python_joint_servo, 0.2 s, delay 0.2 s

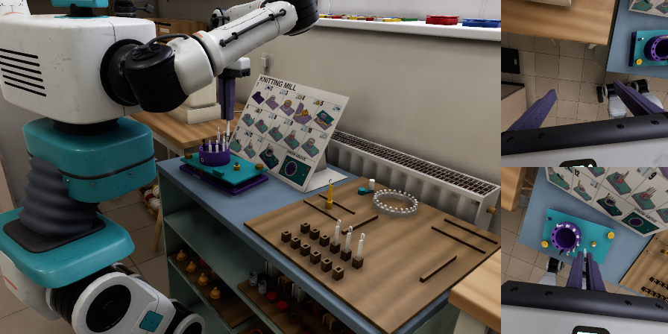R joints 112 20 -105 96 -70 82 69, 440 -55 924, 0 -1 -100, 5 -100 1, 7. L joints -22 128 32 108 124 -83 34, 399 324 1007, 0 0 -100, 0 -100 0, 128. Torso joints 287. Base. Camera -358 -750 1236, 73 55 -41, 61 -79 1
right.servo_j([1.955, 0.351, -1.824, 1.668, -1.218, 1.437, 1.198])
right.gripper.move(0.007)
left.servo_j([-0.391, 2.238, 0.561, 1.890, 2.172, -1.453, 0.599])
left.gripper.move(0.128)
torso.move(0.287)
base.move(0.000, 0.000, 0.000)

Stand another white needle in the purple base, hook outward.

right.servo_j([1.943, 0.034, -1.856, 1.299, -1.134, 1.430, 1.771])
right.gripper.move(0.000)
left.servo_j([-0.390, 2.238, 0.562, 1.888, 2.174, -1.454, 0.598])
